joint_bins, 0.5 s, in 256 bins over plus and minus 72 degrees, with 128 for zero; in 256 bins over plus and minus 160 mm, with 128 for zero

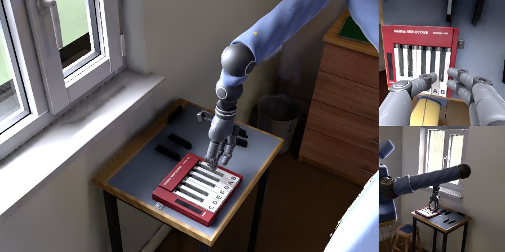R joints 111 30 -115 124 -61 8 -101, 611 -50 72, -2 13 -99, 21 -97 -13, 21, tips 0 -22 176, 15 21 178, -15 22 179. Torso joints 593. Base. Camera -25 773 1098, 52 -56 -65, -72 -69 2

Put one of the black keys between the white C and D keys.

135 142 118 128 123 126 102 31 128 126 128 128 127 128 128 127 128 128 128 128 128
